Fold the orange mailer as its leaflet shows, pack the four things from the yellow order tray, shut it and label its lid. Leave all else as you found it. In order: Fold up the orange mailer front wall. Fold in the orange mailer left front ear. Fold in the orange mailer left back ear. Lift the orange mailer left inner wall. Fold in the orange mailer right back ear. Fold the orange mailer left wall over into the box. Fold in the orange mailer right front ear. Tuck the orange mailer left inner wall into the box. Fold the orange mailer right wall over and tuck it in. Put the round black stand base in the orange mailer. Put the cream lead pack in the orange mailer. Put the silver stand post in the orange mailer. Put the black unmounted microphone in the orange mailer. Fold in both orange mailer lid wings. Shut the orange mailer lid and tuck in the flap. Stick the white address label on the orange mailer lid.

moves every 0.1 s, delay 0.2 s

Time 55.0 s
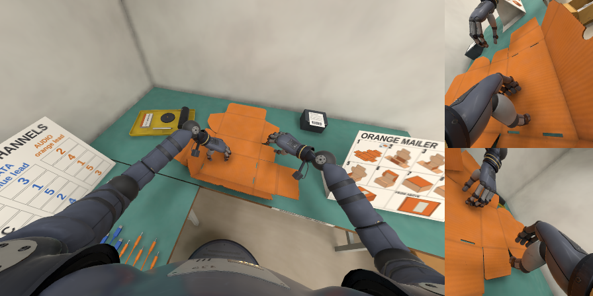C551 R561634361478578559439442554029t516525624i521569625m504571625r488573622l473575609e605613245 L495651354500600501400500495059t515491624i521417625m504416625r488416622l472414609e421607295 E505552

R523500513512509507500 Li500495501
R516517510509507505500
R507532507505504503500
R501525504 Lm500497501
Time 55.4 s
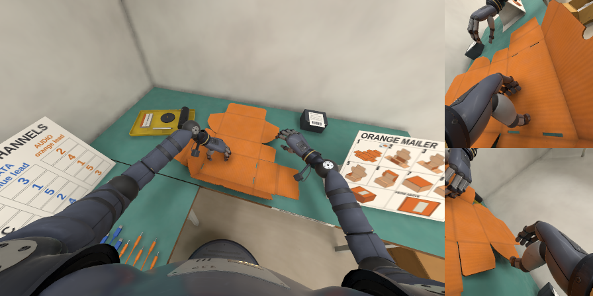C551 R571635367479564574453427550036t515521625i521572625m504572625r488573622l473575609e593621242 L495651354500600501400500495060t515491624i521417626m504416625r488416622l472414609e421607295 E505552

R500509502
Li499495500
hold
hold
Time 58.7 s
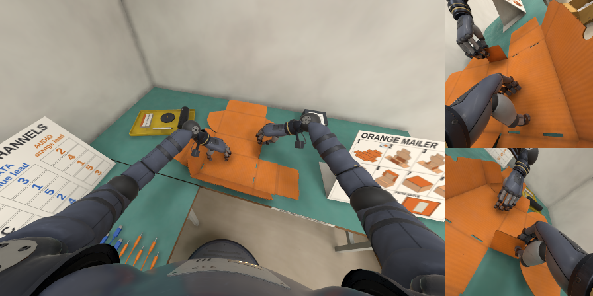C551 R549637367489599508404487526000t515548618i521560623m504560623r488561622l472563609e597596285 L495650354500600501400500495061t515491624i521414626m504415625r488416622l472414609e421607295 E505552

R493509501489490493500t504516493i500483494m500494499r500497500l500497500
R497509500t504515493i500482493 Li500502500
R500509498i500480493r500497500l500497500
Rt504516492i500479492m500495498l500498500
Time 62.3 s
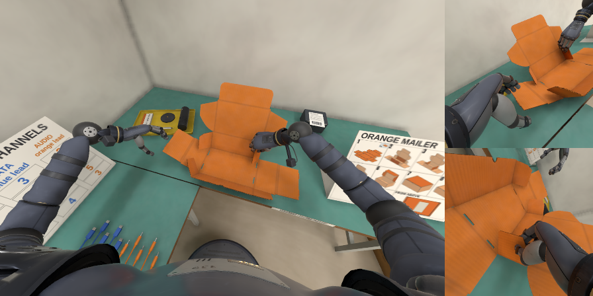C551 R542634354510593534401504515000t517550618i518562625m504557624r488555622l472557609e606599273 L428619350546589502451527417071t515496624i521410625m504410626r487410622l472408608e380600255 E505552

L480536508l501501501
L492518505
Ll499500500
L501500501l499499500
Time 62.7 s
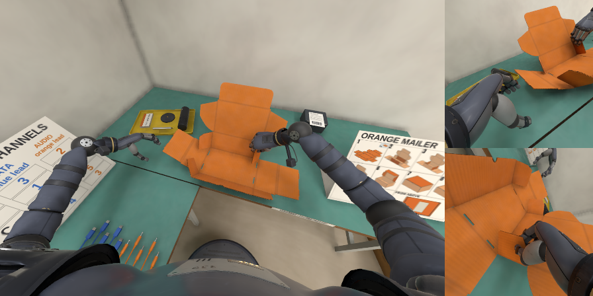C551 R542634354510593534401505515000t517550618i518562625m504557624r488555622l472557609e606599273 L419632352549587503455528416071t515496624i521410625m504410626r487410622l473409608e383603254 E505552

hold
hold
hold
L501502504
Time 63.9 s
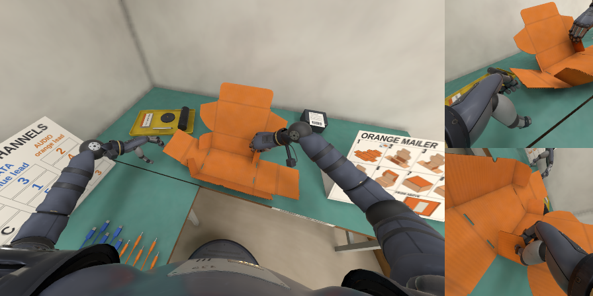C551 R542634354510593534401505515000t517550618i518562625m504557624r488555622l472557609e606599273 L427636350549587503454528416071t515496624i521410625m504410626r487410622l472408608e385606252 E505552

L526484494513502494500
L527480494516502493500
L528485494516502493500t500502500i501498500m500498499r500498500l500498499
L526491494513501495500m500498499
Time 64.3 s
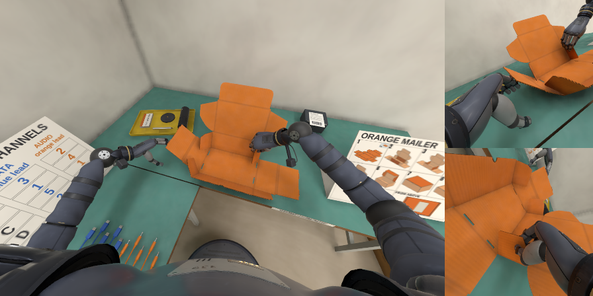C551 R542634354510593534401505515000t517550618i518562625m504557624r488555622l472557609e606599273 L438632347555582516455545423072t515496624i521410625m504410626r487410622l472408608e390612245 E505552

L521495493510499497500t500503500i501496500m500497500r500497500l500497499
L517499492508497499500t500504500i500495500m500497500r500497500l500497499
L514501492505495500500r500497500
L513502493504495501500t500504500i500495500m500496500r500496500l500498499
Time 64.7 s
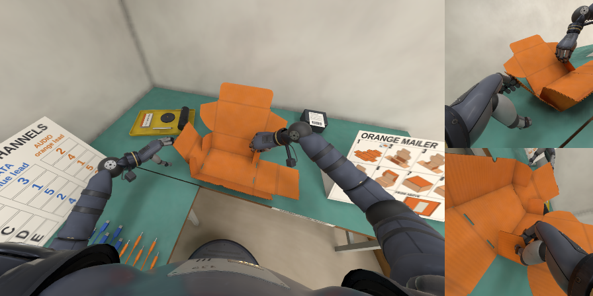C551 R542634354510593534401505515000t517550618i518562625m504557624r488555622l472557609e606599273 L448628344558575531459560431078t515499624i521406625m504407625r487407622l472404607e397617237 E505552

L514502493504495501500t500503500i500496500r500496500l500498499
L514502492505495501500t500505500i501494500m500495500r500495500l500496498
L513502492505495501500
L513501493504495502500t500505500i501495499m500495500r500495500l500495497
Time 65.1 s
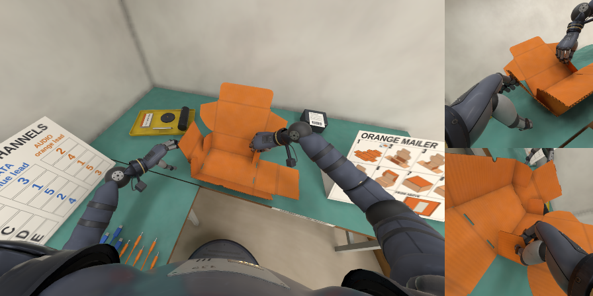C551 R542634354510593534401505515000t517550618i518562625m504557624r488555622l472557609e606599273 L453628340554573541464564432089t515504624i521399625m504402625r487402622l472403606e402619229 E505552

L514501493504495502500l500496498
L514502492504495501500t500504499i501496498m500495500r500495500l500495497
L513502492504495501500
L513501492505495501500t500503499i501497498m500496500r500497500
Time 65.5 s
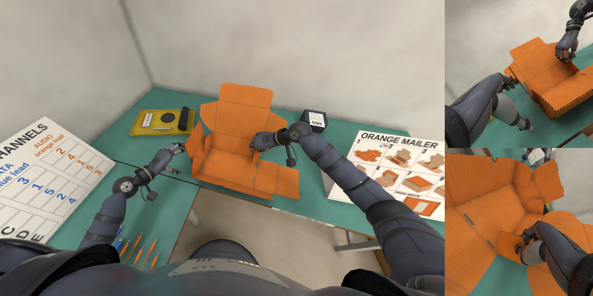C551 R542634354510593534401505515000t517550618i518562625m504557624r488555622l472557609e606599273 L458629337549572550468568434096t515509624i521394624m504397625r487396622l472399604e408621222 E505552

R501516497499499499500 L514502492505495501500i501499499l499497498
R499519490502500498500 L514502493504496501500i501503501
R496524482504500497500 L515502493504495502500i500507503
R495528479505499497500 L521502492504491505500i500510504e544504478
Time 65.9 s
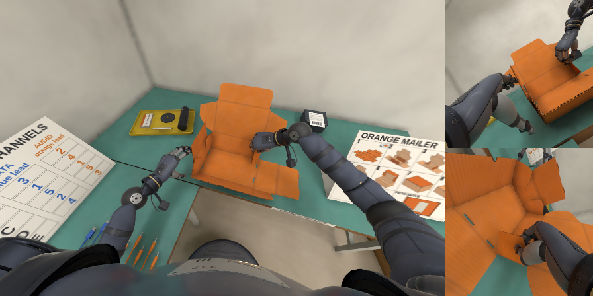C551 R541635352510592537401505516000t517550618i518562625m504557624r488555622l472557609e607599272 L464629333544568558472572436096t515512623i521392622m504393625r487393622l473399604e416622215 E505552

R497528482505499497500 L527501492503487507500i500510503e563503476
R500522490503500498500 L526500496501489507500i501507502e558500482
L520500499500493506500t500499500i502507501m500501500r500501500l499497499e540498490
L513500503i503506502e516500499
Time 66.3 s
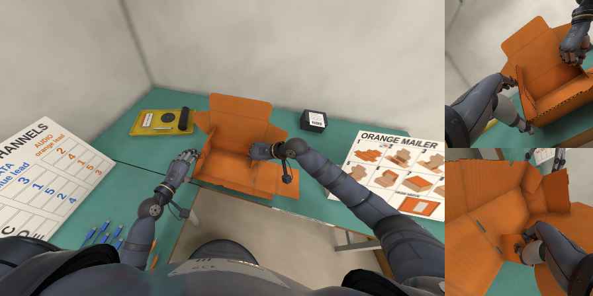C551 R539639346513588546402506516000t520550618i518562625m504555623r488555622l472557609e608603265 L472629330528568567477573436096t515513623i518401626m504393625r487393622l473399604e439623206 E505552

L507501505499502501500t500495502i503506502m500504500r500503500l500499500
L505501507498504501500t501495502i504505502r500503500
L505501508498504501500t501494502i503499500m500504500r500503500l500502501e489506512
L505501508498504501500t500493502i502495499m501500500r500506500l500504502e486505512
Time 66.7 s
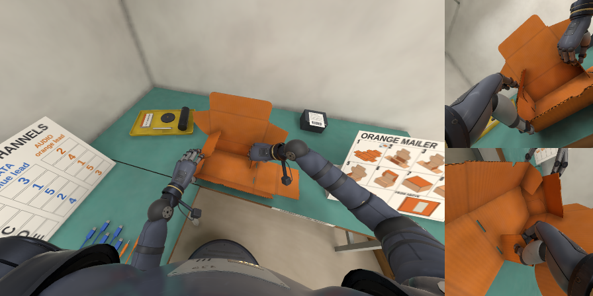C551 R539639346513588546402506516000t519550618i518562625m504555623r488555622l472557609e609603265 L475628331525569567476572435094t515510624i519407628m504397625r487396622l472398603e443624207 E505552

L504501508498504501500t500490502i501497499m500501500e488505512
R501517498 L504501508498504501500t500493501e489504512
L504501508498504501500t501493501i501500500e487504513
L505501509499505501500t501494501i501501500m500501501r500501500l500499500e480504517
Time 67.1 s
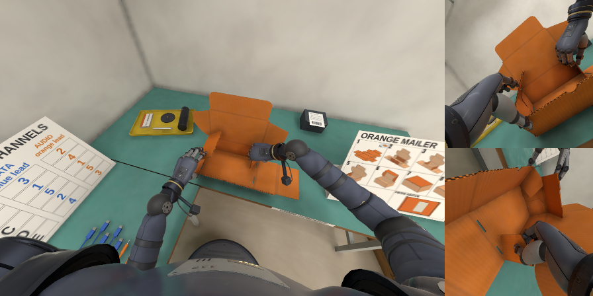C551 R539639346513588546402506516000t519550618i518562625m504555623r488555622l472557609e609603265 L476627333528571565472571435087t514502625i520404627m504398625r487402622l473404606e438626211 E505552

L505502511499507500500t501492501i501502500m500502501r500502500e473504521
L504502512498508500500e470502524
L504502512498509501500t501498500i501500500m501500500e469501526
L505503512499510501500t500499500r500501500l500501500e468499527
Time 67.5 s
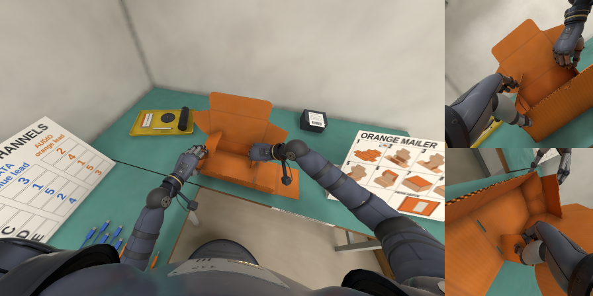C551 R539640346513588546402506516000t519550618i518562625m504555623r488555622l472557609e609603265 L478627336534571562466570438081t515498626i520405626m504400626r487403622l473403606e428627219 E505552

L504503512499509500500t500498500m500500499
L502503509499506500500
hold
Li501501500m500501500r500501500l500500501
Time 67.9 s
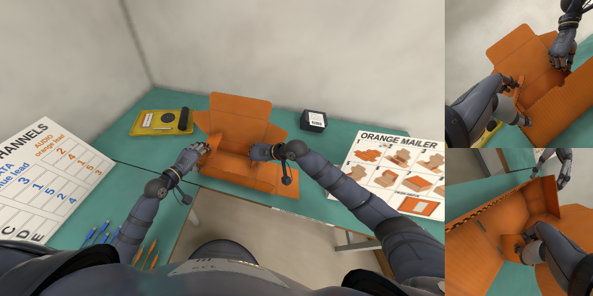C551 R539639346513588546402506516000t519550618i518562625m504555623r488555622l472557609e609603265 L480627339540571557459570442082t515498626i520404626m504400625r487404622l473404606e417626228 E505552

Lt500497500
L501503504
L502504504499502501500i501501500r500501500
L504508504497508502500t500496500i501502500m500501500l500501501
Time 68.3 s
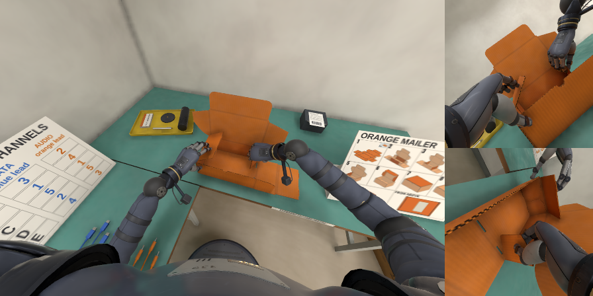C551 R539639346513588546402506516000t519550618i518562625m504555623r488555622l472557609e609603265 L480627339541571557459570442081t515499625i520405626m504401625r487405622l473404607e416626229 E505552

L505512503495514504500r500501500
L505513504494515506500i501502500m500502500r500502500
L505513505492513507500
L505512506489508510500t499496500i501503500m500502500r500502500l499500500
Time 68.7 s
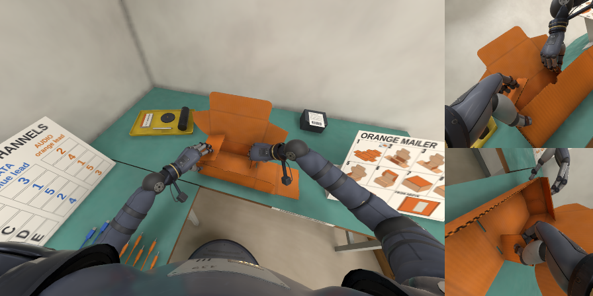C551 R539639346513588546402506516000t519550618i518562625m504555623r488555622l472557609e609603265 L482630338545576547446565446078t516497625i519405626m504402625r487406622l473407608e404622239 E505552

L506511507487503514500
L506510508487501515500t498496500i501503500m500502500r500502500l500501500
L505511508487500515500t498495500m500502500r500502500
L504512508490498515500t499495500i501502500r500501500
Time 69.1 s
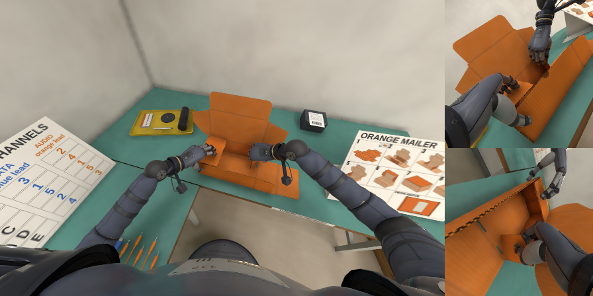C551 R539639346513588546402506516000t519550618i518562625m504555623r488555622l472557609e609603265 L484634339533589530433545441075t516496625i520408626m504404625r487408622l473409609e406622251 E505552

L503513508494496516500
L502512507498493516500t499494500i500502500m500502500l499498499
L501512506502490516500t499493500i500502500
L499512506502489516500t499491500i500503500m500502500
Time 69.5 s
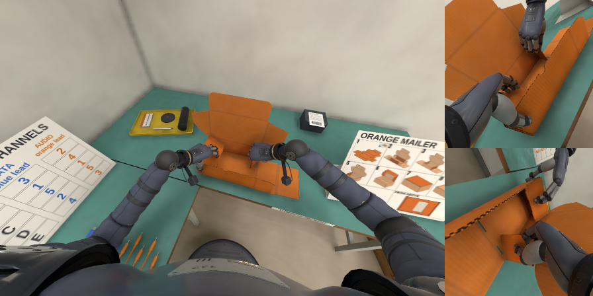C551 R539639346513588546402506516000t519550618i518562625m504555623r488555622l472557609e609603265 L485637341511597523429524434073t517496625i521410626m504405625r488407621l474412609e413624259 E505552

L497511506501490516500t499494500i500501500
L493509505500497513500t499497500i500499500m500499500
L488509502498505509500t498499500i500497500r499501500
L484507500497512504500t498501500
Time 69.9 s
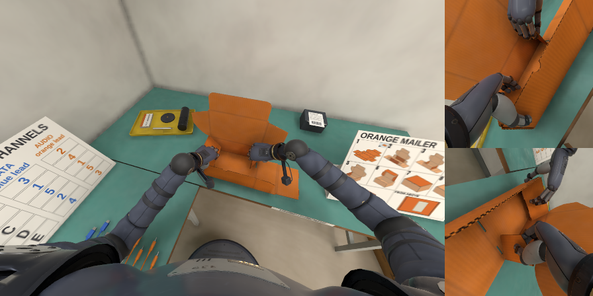C551 R539639346512588546401506516000t519551618i518562625m504555623r488555622l472557609e608603265 L483640341487596526433511427070t517494625i521412626m504407625r488406621l473413610e420626260 E505552

L484505498496516500500t498499500i500501500m500502500r500501501l499500500
L485504498495517498500t499505500i500498500m500502500r500502501l499494498
L486503499494518498500m500502500r500503501
L487503502493518498500t500504500e477485510
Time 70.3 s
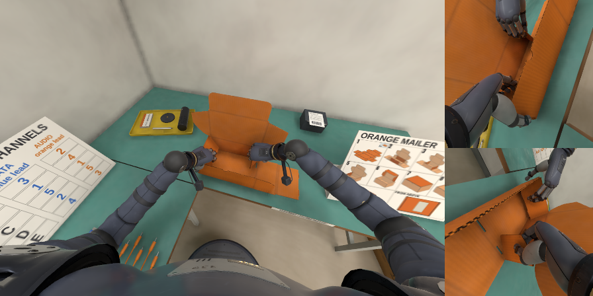C551 R539639346513588546401506516000t519550618i518562625m504555623r488555622l472557609e609603265 L479641339491596526418508443071t515494625i521410626m504407625r488405622l473410609e409621262 E505552

L488502505493517497500t500501500r499500500l499499500
L490502506493517497500t500495500i500502500m500501500
L491502506493517498500t500492500i500503500m500502500r500501500
L494502507494514499500i500503500
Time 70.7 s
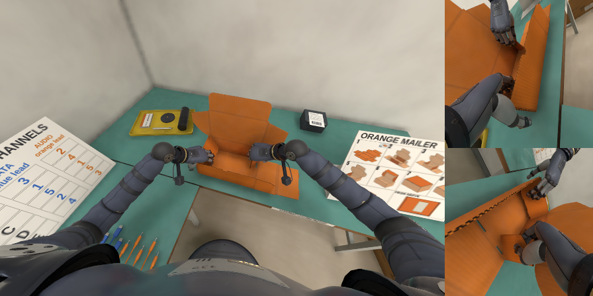C551 R539640346513588546401506516000t519550618i518562625m504555623r488555622l472557609e609603265 L475641339501598519406507467074t515497625i521409626m504408625r487403621l472406607e401615267 E505552

L497502509495511500500t500495500i500503500m500503500l500499500
L498502510495510501500t500496500i500504500m500504500
L499502510496509501500t500496500i500504500m500505500
L500502510496509500500t500496500i500504500m500505500r500501500l500501500
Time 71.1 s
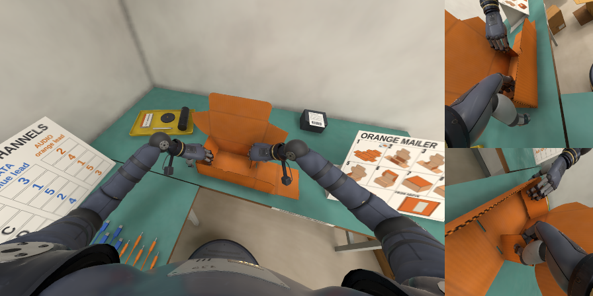C551 R539640346513588546402506516000t519550618i518562625m504555623r488555622l472557609e609603265 L474641341504599512401506486063t515489625i521413626m504410625r488405622l472406607e401612275 E505552

L500502509496508501500t500496500i500503500m499505500r500501500l500501500
L500503508497507502500t500496499i500503500m499505500l500501501
L501503507497507502500t500496499i500503500m499505500r500501500l500501500
L501503507497507502500t500496499i500504499m500505500
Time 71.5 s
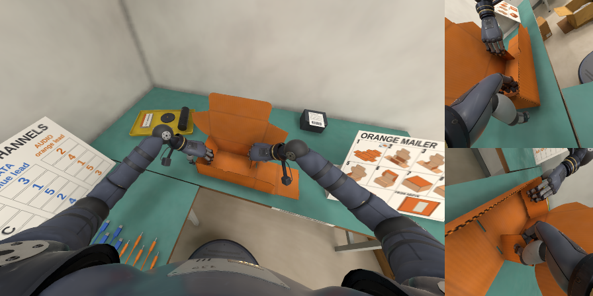C551 R539640346513588546402506516000t519550618i518562625m504555623r488555622l472557609e609603265 L475642344504600506400504498054t515485625i521417626m504414625r488406622l473410609e404610281 E505552

L501503507497507502500t500497500i500504500m500505500r500501500l500502501
L501503507497507503500t500497500i500504500m500505500r500501500l500502501
L501503507497507502500t500497500i500504500m500504500r500501500
L501505508498507499500t500497500i500504500m500504500r500501500l500499500
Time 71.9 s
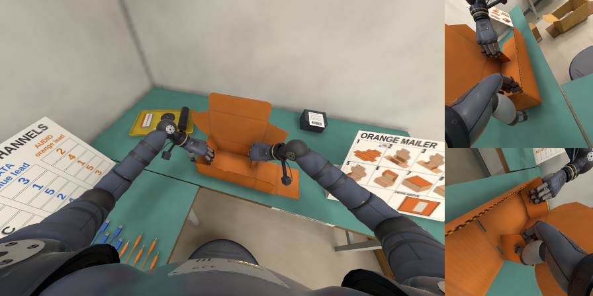C551 R539640346513588546401506516000t519550618i518562625m504555623r488555622l472557609e609603265 L475642345501600502400501510046t515480624i521421625m504419625r488407622l473411609e407608287 E505552

L501507509498507496500t500497500m500504500r500501500
L501508510498507494500t500497500i500503500m500504500r500501500
L500509510498507494500t500496500i500504500m499504500r500501500
L499509510499507494500t500495499i500505499m499504500r500501500
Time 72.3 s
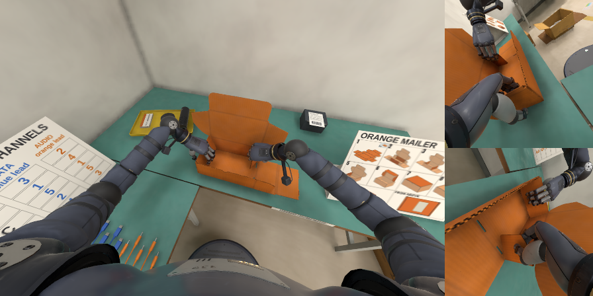C551 R539640346513588546401506516000t519550618i518562625m504555623r488555622l472557609e609603265 L476644348507600499402507521039t515477624i521424625m505422625r488408621l473411609e411607291 E505552

L500509510499507495500t500495499i499506499m500505500r500502500
L500507507499504497500t500494499i499507499m500505500
Lt500494499i499508499m500505499r500502500
L498503503t500494499i500508499m500505499r500502500
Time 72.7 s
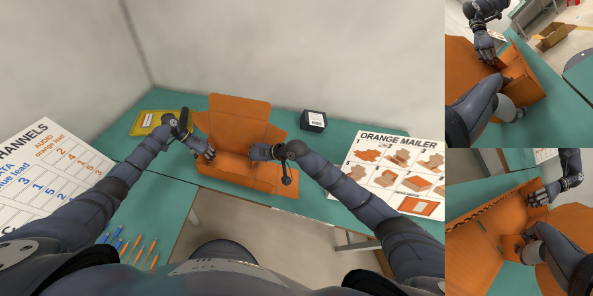C551 R539640346513588546401506516000t519550618i518562625m504555623r488555622l472557609e608603265 L477647350514599496406515530031t515471623i521425625m504425625r488409621l473411609e414606294 E505552

Lt501494499i500509499m500506499r500502500
Lt501494498i499510499m500506499r500502500
Lt501493498i499511498m500507499r500502500
Lt501491497i499511498m500507499r500503500
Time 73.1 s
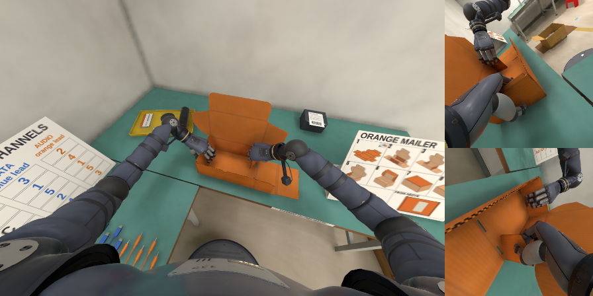C551 R539640346513588546401506516000t519550618i518562625m504555623r488555622l472557609e608603265 L477647350514599496406515530025t516467623i521428625m504427625r488412621l473411609e414606294 E505552

Lt501490497i500511498
Lt501489497i500512498r500503500l499499500
Lt501488496i499512497m500507498r500503500
Lt501487496i499513497m500508498r500503500
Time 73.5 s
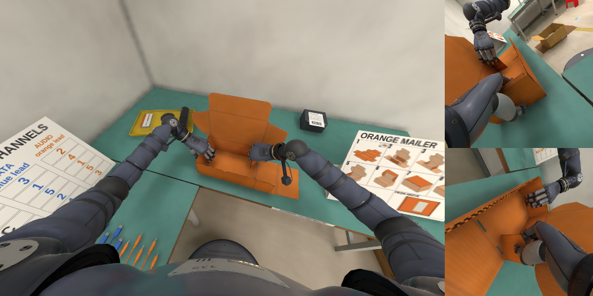C551 R539640346513588546401506516000t519550618i518562625m504555623r488555622l472557609e608603265 L476647350514599496406515530022t516466622i522429625m504429625r488415621l473411609e414606294 E505552

L499502503t501486495i499514497r500503500
L499501503t502485495m500508498r500503500
L499499503t502484494i499514496r500503500l500501500
Lt502483494i499515496m500508498r500504500
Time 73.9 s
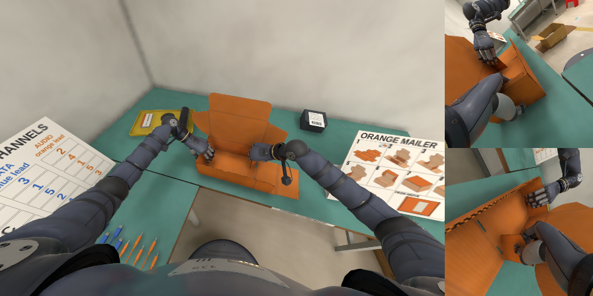C551 R539640346513588546401506516000t519550618i518562625m504555623r488555622l472557609e609603265 L476647350514599496406514530019t515465622i521431625m504430625r488418621l472410609e414606293 E505552

Lt502482493i499516495m500509497r500504500
Lt502481492m500510497r500504500l500502500
Lt503480492i500517495r500504500
Lt503479491i500517495r500504499
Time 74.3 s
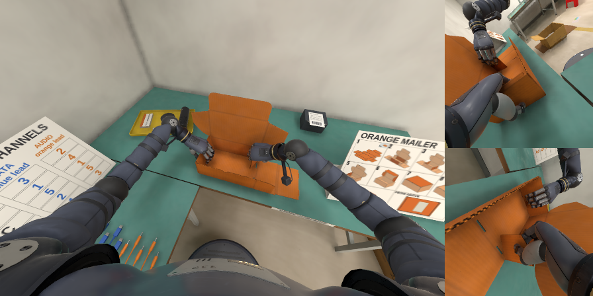C551 R539639346513588546401506516000t519550618i518562625m504555623r488555622l472557609e609603264 L476647350514599496406514530018t515464622i521432625m504431625r488423622l472412609e414606293 E505552

Lt503478491i499518495m501510497r500504499l500502500
Lt503477490i499518494m501510496r500504500
hold
Lt503475489i499520494m500512496r500503500l500502500
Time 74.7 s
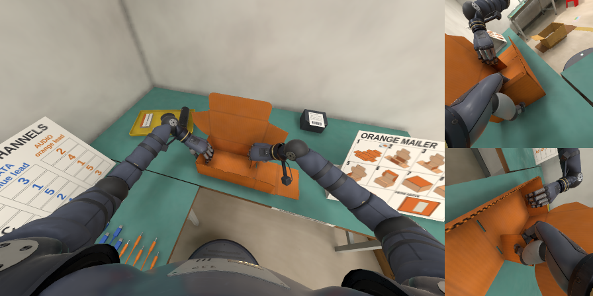C551 R539639346513588546402506516000t519550618i518562625m504555623r488555622l472557609e609603264 L476647350513599496406514530016t515463622i521433625m504432626r488428621l473415609e414606293 E505552

Lt503475488i499520493r500504499
L501500503499500499500
L501500503499500497500t503474488i499520493m500512496r500503500l500502500
L500500502499500495500
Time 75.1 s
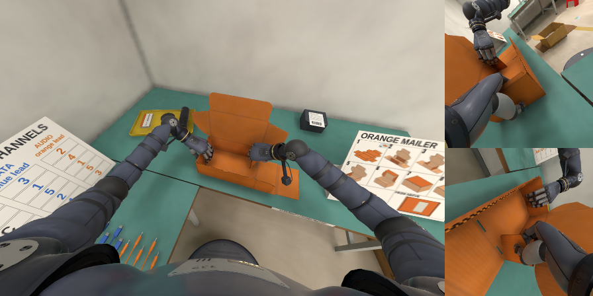C551 R539639346513588546402506516000t519550618i518562625m504555623r488555622l472557609e609603264 L476647351514599496406514530013t516462622i522434625m504434626r488432620l473417609e415606293 E505552

L500500502498500494500
L500500503498500494500m500511495r500503500l500502500
L500500502498500495500
L500499502498500496500
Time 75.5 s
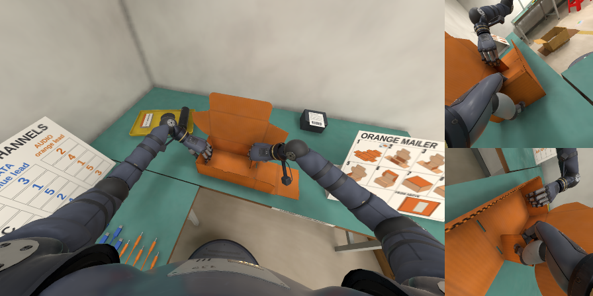C551 R539639346513588546402506516000t519550618i518562625m504555623r488555622l472557609e609603264 L476647351521598494407522530013t516462622i522434626m504434626r488433621l473419609e415607293 E505552

Lt504475488r500504499l500501500
hold
hold
L501499502499499498500
hold
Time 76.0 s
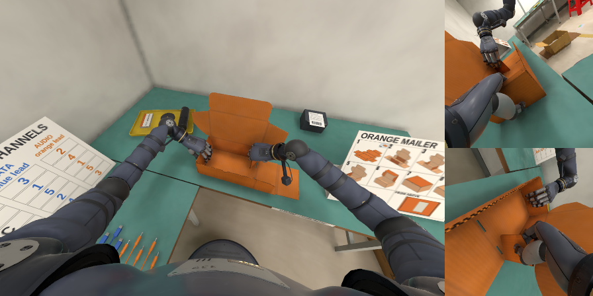C551 R539639346513588546402506516000t519550618i518562625m504555623r488555622l472557609e609603264 L476647351523597493408524530013t516462622i522435625m504435626r488434621l473420609e415607293 E505552

hold
L500501502500499499500
L500503502
L500504502499499500500
L501505502499499501500
L501507502t503475488i498519493r500504499l500502500
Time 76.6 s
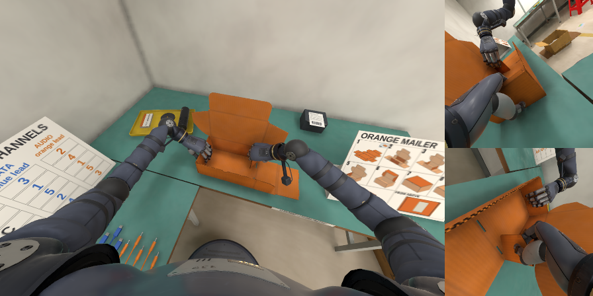C551 R539640346513588546402506516000t519550618i518562625m504555623r488555622l472557609e609603264 L476647351523597494408524530012t516462622i522435625m504435626r488434621l473420609e415607293 E505552

L501508502500500500500
L501509502
L501511502499499501500
L501512502t502477489r501504499l501502500
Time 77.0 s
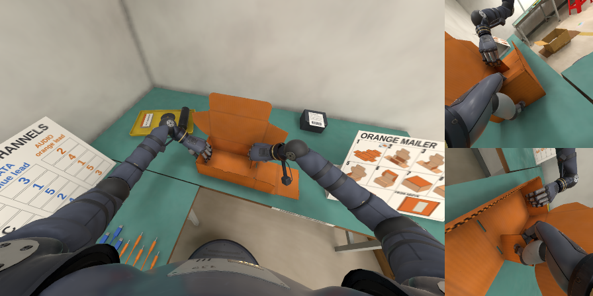C551 R539640346513588546402506516000t519550618i518562625m504555623r488555622l472557609e609603265 L476648351522597495407522531010t516461622i521436625m504436625r488435621l472421609e415607294 E505552

L501513502499499501500
Lt503476489r500503499l500503500
hold
hold
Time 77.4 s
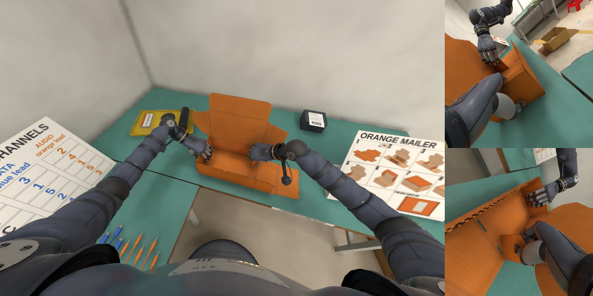C551 R539640347513588546402506516000t519550618i518562625m504555623r488555622l472557609e609603265 L476648352520598496407521531007t516460621i521438625m504437624r488437621l473422609e415607294 E505552

L501515502i499516494l500503500
L501516502
L501518502498499501500
L501520502t503477489r500502500l501503500
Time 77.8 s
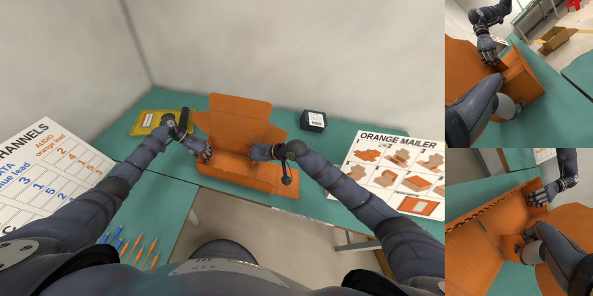C551 R539640347513588546402506516000t519550618i518562625m504555623r488555622l472557609e609603265 L476648352520598496407521531007t516460621i521438625m504438624r488437620l472424609e415607294 E505552

L501521501
L501522501497498501500
L501524501
L501525501i499513495r500502500l501503500
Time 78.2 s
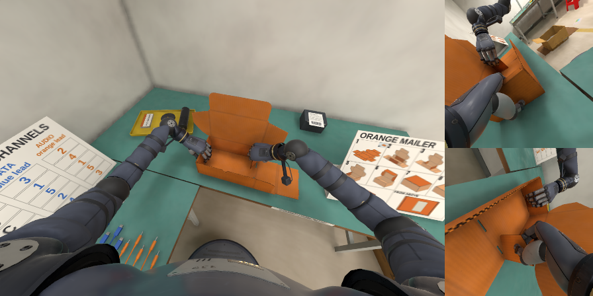C551 R539640347513588546402506516000t519550618i518562625m504555623r488555622l472557609e609603266 L475648352519598497407519532004t517459620i521440624m504439623r488438621l472426609e415607294 E505552

L501527501
L501528501
Lr500503499
hold
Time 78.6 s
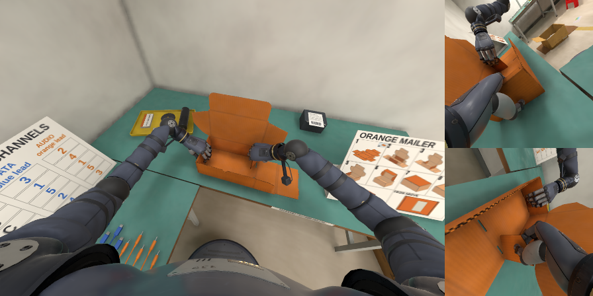C551 R539640347513588546402506516000t519550618i518561625m504555623r488555622l472557609e609603266 L475649353519598499407518532003t518458620i521440624m504440623r488439621l472426609e415607295 E505552

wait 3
Lt501483493i499511496m500503499
Lt500486495i499509497r500501500
Lt500488496i499508498m500502500
L500528500t500489497i499507498
Lt500494498i500503499m500501500l500501500
Lt500499500i500499500m500500499r500499500l500499500
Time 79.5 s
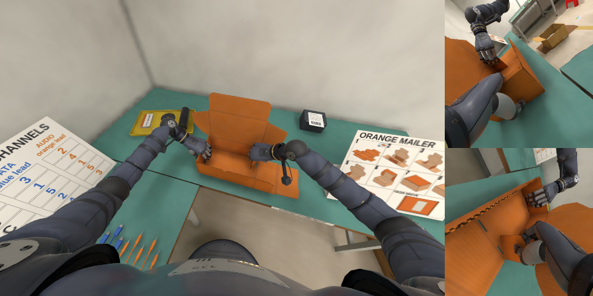C551 R539640347513588546402506516000t519550618i518561625m504555623r488555622l472557609e609603266 L475649353519598499407519532004t518459621i521441624m504440623r487440621l472427609e415607295 E505552

Lt500500499i500498500m500498500r500498500l500498500
L499526500
hold
hold
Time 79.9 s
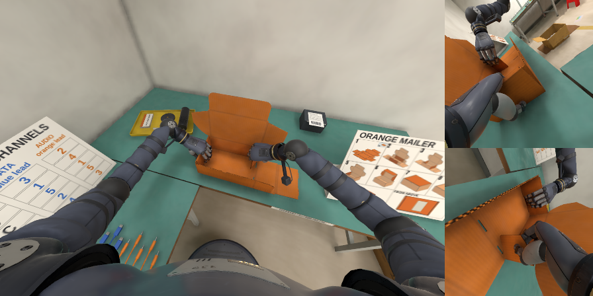C551 R539640347513588546402506516000t519550618i518561625m504555623r488555622l472557609e608603266 L476649353520598499407520532009t518463621i521439624m504439623r487438621l471425609e415607294 E505552

Lt500496499
L498526500t500495499l501501500
L497528500495499501500t500494499
L497529500494499500500
Lt500493498
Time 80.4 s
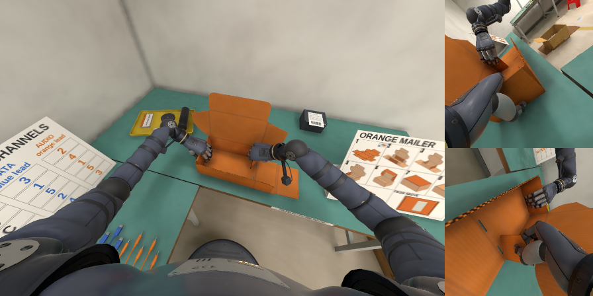C551 R539640347513588546402506516000t519550618i518561625m504555623r488555622l472557609e608603266 L476650353521598498407521532010t518463621i521439624m504438623r487438621l472425608e415607294 E505552

L496529500495498501500t500492497
Lt500491497
Lt500490497l501502500
L496530500t500489497
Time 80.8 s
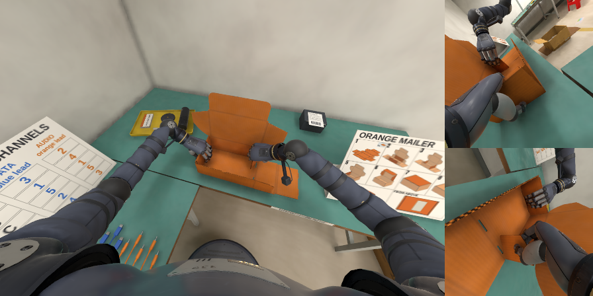C551 R539640347513588546402506516000t519550618i518561625m504556623r488555622l472557609e608603266 L476650353522597498408522532010t518464621i521439624m504438623r487438621l472425608e415607294 E505552

Lt500489496
L497529500t500488496
Lt500488495
Lt500487495
hold
Lt500486495
Lt500485494
L497531500
L498532500t500484494l501502501
L499534500t500484493
